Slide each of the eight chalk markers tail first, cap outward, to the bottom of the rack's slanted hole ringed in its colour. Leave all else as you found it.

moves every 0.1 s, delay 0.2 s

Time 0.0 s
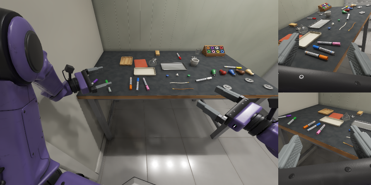C543 R565571320448507585582478552094e631582199 L459576359582507557551535422094e452513283 E516543

hold
Le491497496
Le476493491
Le461490485
Le453491482
Le449494480
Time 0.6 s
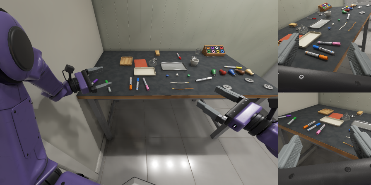C543 R565571320448507585582478552094e630582199 L459576360582507557551535422094e449512282 E516543

R502500500499500500500 L501500502e458498484
R508499501495501500500 L506499508500499501500e482500494
R514500503490503500500 L511501518502497502500e507502507
R519505505482506501500 L516507530503494504500e522504518
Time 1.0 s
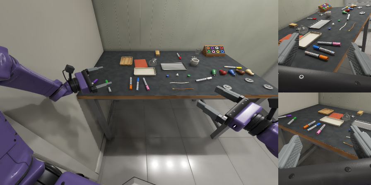C543 R566571320448508585582478552094e631582199 L459575360582506557552535422094e434509276 E516543

R523511507475509502500 L520514540504491508500e529508525
R527515506468514504500 L523523549505488512500e533511528
R530514504465518505500 L527528552506487517500
R533512499464523507500 L532529550505488523500
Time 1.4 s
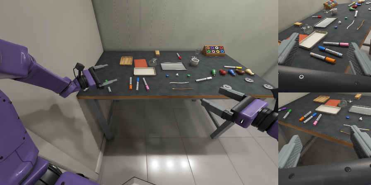C543 R572573321454525585586490550094e631580200 L465578370577509563554541427094e437511281 E516543

R534508495464527508500 L536525544504491528500
R533503490465530510500 L539516534503494532500e557510497
R529500487468532511500 L538506524502498534500e543504486
R523498484472531511500 L533494513501503535500e527496478
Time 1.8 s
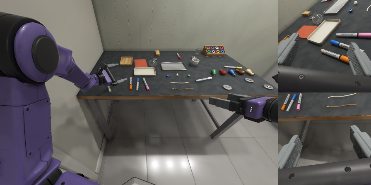C543 R583577321472556578596515525094e632572204 L475587386565524572549559436094e453516288 E516543

R518499484477528509500 L525483503500506533500e515492474
R515503486483522507500 L517475496500509530500e503488473
R512506490489515505500 L509469490499510526500e499488473
R507505494494508503500 L503464485498512523500e497488474
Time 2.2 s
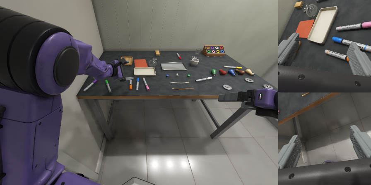C543 R591577316488576563595528484094e631563209 L486585391554546570521574436094e465516283 E516543

L497461481497513521500e497489474
L494460479497514518500e498492477
L493463481497513514500e500495482
L497470487497510510500
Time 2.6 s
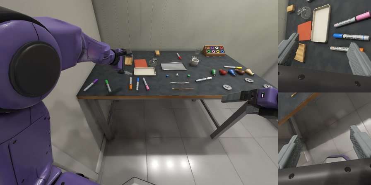C543 R593578314491580559591530473094e631562209 L488574386549561562492574434094e464512274 E516543

L501478493498507506500
L503488498498504503500
hold
hold
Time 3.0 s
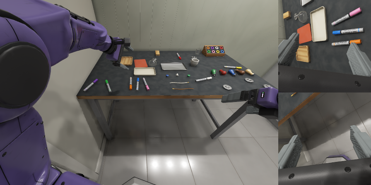C543 R593578314491580559591530473094e631561209 L487563381548568555476571434094e464510269 E516543

L500500500500500500500
hold
hold
R500497500e500497500 L500497500e500497500
R500491500e500491500 L500491500e500491500
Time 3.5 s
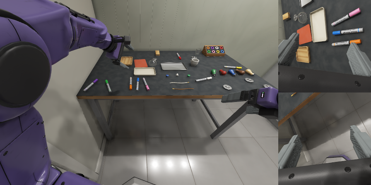C543 R593578314491580559591530473094e631561209 L487563381548569554475570433094e464510269 E516543

R500483500e500483500 L500482500e500482500
R500475500e500476500 L499474499e500476500
R500468500e499471500 L499467499e500473499
R500468500e499471500 L500468499e500473499
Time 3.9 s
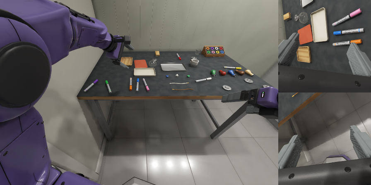C543 R593578314491580559591530473094e631561209 L487563381548569554475570433094e464510269 E516543

R500471500e500472500 L500471500e500473500
R500472500e500473500 L500473500e500473500
R500473500e500474500 L500474501e500473501
R500473500e500473500 L500473500e500473500
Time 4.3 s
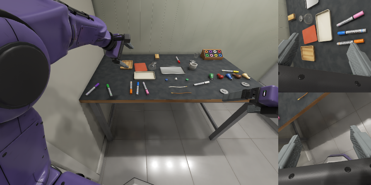C543 R593577314491580559591530473094e631561210 L487561381548569554475570433094e465510269 E516543

R500473500e500473500 L500473500e499473500
R499474500e500473499 L500473500e500473500
R499475500e500474499 L500475500e500473500
R500479500e501476499 L500479500e501473501
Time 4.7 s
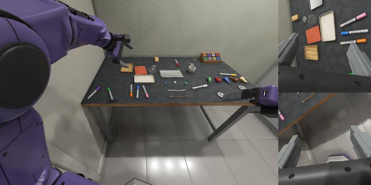C543 R593577314491580559591530473094e631561210 L487561381548569554475570433094e464510269 E516543

R500486500e501484499 L500487500e500480501
Le500490501
hold
hold
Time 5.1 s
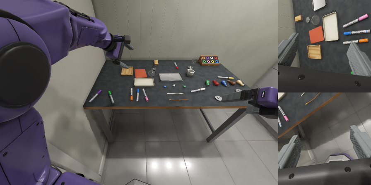C543 R593578314491580559591530473094e631561209 L487562381548569554475570433094e465509269 E516543

R500499500
hold
hold
B501500499
B505500494
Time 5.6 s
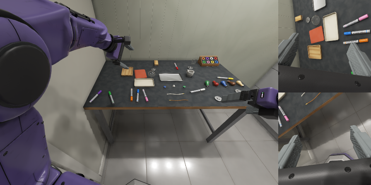C543 R593579314491580559591530473094e631562209 L487563381548569554475570433094e464510269 E516543

B512500484
B521499472
R502501502 B530499461
R503502502 L503501503 B538498453
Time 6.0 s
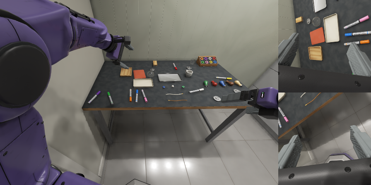C543 R593578314491580559591530473094e631562210 L487562382548569555475570434094e465510270 E516543

L503501502 B545498444
R501501500 B551497436
B556496429
R502500500500501500500 B560496423
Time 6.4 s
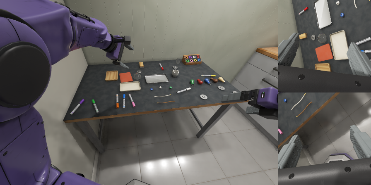C543 R593578314491580559591530473094e631562209 L487563381548569554475570433094e465510269 E516543

L503500501 B563495421
R502500500 B565495419
L502500500500501500500 B565495418
B564495419
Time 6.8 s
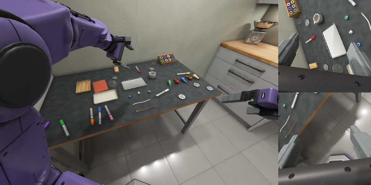C543 R594578314492580559591530472094e631562209 L488563381548569554475570433094e465510269 E516543

B562495421
B559495425
B555496431
B550497438
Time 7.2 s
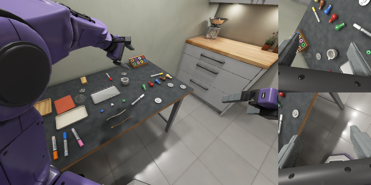C543 R594578313492580559591530472094e631562209 L488563381549569554474570433094e465510269 E516543

B544497447
R498499499 L498499498 B536498454
L498498498 B528498465
B520499476
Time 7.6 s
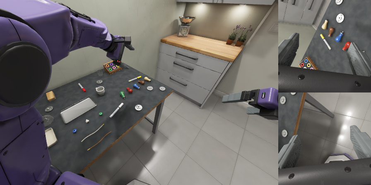C543 R594579313491581559591530472094e631562208 L488563381548569554474570433094e464510269 E516543

L497498497 B511499487
R498499499500499500500 L496499498500499500500 B505499497
B507499507
B514499517
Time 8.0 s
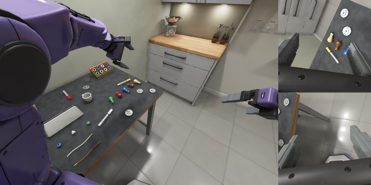C543 R593579314491580559591530472094e630562209 L487563381548569554474570433094e464510269 E516543

B523500531
R500502506 L501503505 B532501544
L499503505 B540501556
L497502503 B546502565
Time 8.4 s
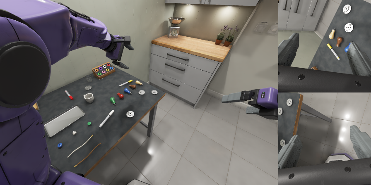C543 R593578314491580559591530473094e631562211 L487562382548569555475570434094e464510270 E516543

B552503574
R498500501 L497500500 B556504581
B560505585
B563506588
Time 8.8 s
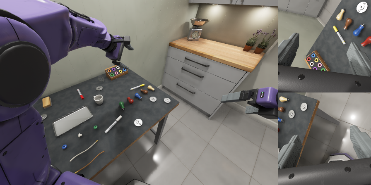C543 R593578314491580559591530473094e631561210 L487563381548569554475570433094e464510270 E516543

B565506588
B564506586
B563506584
B561506580
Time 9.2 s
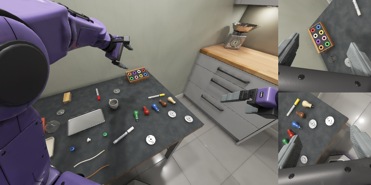C543 R593579314491580559591530473094e630561210 L486563381548569554475570433094e464510269 E516543

B557505574
B552505566
B546504558
L500498498 B540503549
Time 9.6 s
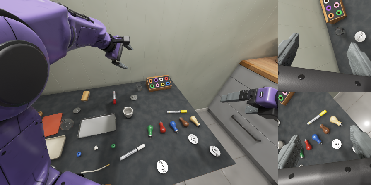C543 R593579314491581559591530473094e631561216 L486563381548569554475570433094e463510271 E516543

R500498497 B532503538
B524502529
R501499497 L501499497 B516502518
R501499496 L502498497
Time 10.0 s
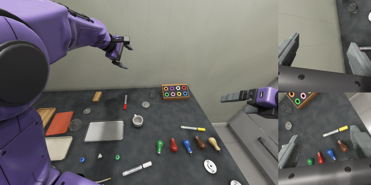C543 R593579314491581558591530473094e631561209 L487563381548569554475570433094e464510268 E516543

hold
hold
hold
hold
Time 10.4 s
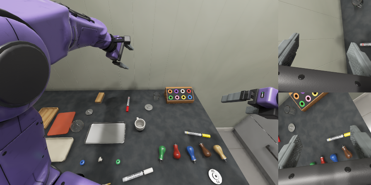C543 R593579314491581558591530473094e631562209 L487563381548569554475570433094e464510269 E516543

hold
hold
hold
hold
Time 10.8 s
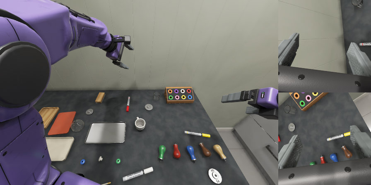C543 R593578314491581559591530473094e631562209 L487563381548569554475570433094e464510269 E516543

hold
hold
L499509499500501501460 B500500500
L499518497500502502460
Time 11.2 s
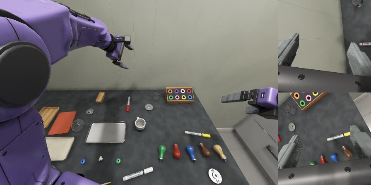C543 R593578314491580559591530473094e631562210 L487563381548569554475570433094e464510269 E516543

L498532494501505507460e495499503
L497544492503510513488e496500506
L495555490504517522500e501503508
L494562489506522529500e504505511
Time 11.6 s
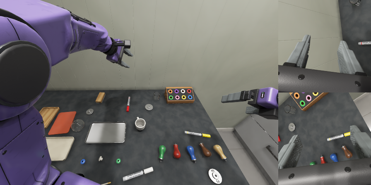C543 R593578314491580559591530473094e631562210 L487568381547570553471569434054e464510270 E516543

L494565488506526533500e505506513
L494565488507527535500e506507514
L493565488506527535500e508508515
L492565488507527536500e511510516
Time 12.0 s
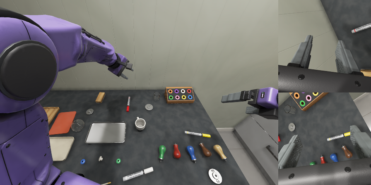C543 R593578314491580559591530473094e631562209 L485584378539578549444562445046e464511273 E516543

L492565488507527536500e517513516
L493563489507527534500e523517516
L495559490506523529500e523519516
L496544492504515520500e517515513
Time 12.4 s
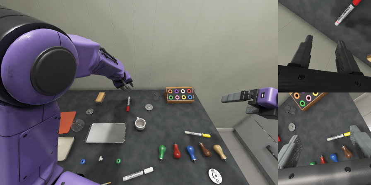C543 R593578314491580559591530473094e631562209 L483609373517587547407530477046e467515279 E516543

Le509509508
L499508498
hold
hold
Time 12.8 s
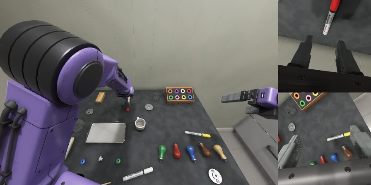C543 R593578314491580559591530473094e631562209 L481625371504587549400505498046e473520283 E516543

hold
hold
L500500500
L503502500500502499500
L510506500501504497500
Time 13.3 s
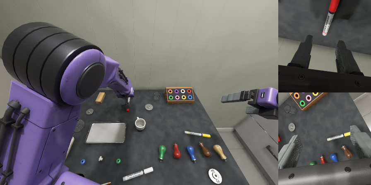C543 R593579314491580559591530473094e631562209 L481626371503587549400504499046e473520283 E516543

L518510501502506494500
L524512502504508492500
L529512503506509491500
L530511503508509491500e465505527
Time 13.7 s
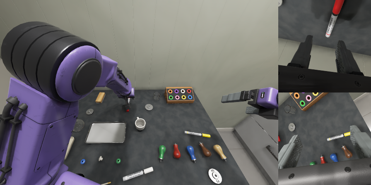C543 R593578314491580559591530473094e631562210 L483627371506587550400506502046e471520286 E516543

L528509504509507491500e458509530
L521507505510504493500e451513533
L513504506509501496500e446517533
L503502506508497500500e443521531
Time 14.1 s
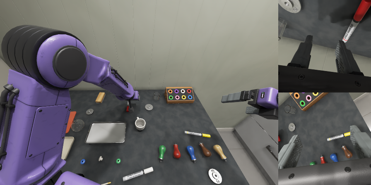C543 R593578314491580559591530473094e631562209 L494631372521581555402516513046e461521294 E516543

L493502504504495503500e441525528
L483503501501493506500e442528524
L476504497497493509500e445529518
L472505493494494510500e450529513
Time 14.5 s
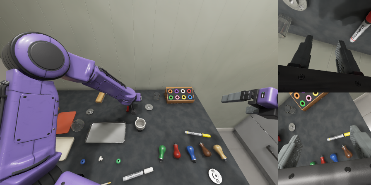C543 R593578314491580559591530473094e631562209 L497633374522575563402517513046e443527304 E516543

L471506490491495510500e456528509
L473505489490496509500e462525505
L477505489490497508500e470521503
L482504490491498506500e478516501
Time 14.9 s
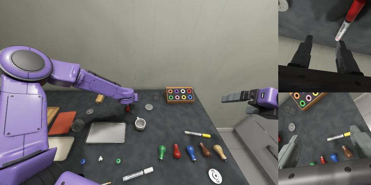C543 R593578314491580559591530473094e631562209 L488634372509580560400508505046e425537310 E516543

L488503493e486510500
L494501496497500502500e492505500
hold
hold
